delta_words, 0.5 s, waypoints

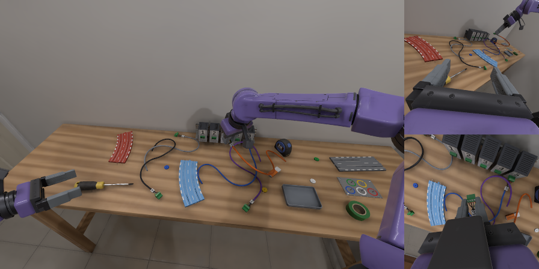R 100 455 484, -11 94 33, 91 -4 41, 19. L -398 473 303, 76 22 61, 64 -19 -74, 94. Base. Camera 1414, 0 67 74, 100 0 0

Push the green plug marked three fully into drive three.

R left 4 down 78 away 44 tipaway 4 cw 27 tipleft 4 close 19 L right 0 B500500500
